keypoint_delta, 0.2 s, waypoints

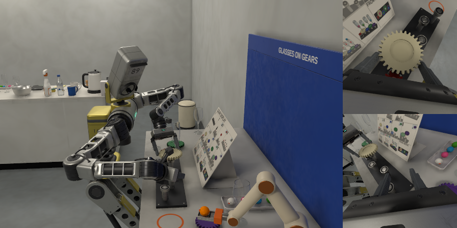R 6 617 1104, 45 50 74, 86 -1 -51, 52. L -30 667 1434, 28 77 -57, -90 1 -43, 107. Base. Camera 769, -1 31 95, 100 2 0

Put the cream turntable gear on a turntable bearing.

R500500500 L505497491503509515485509506
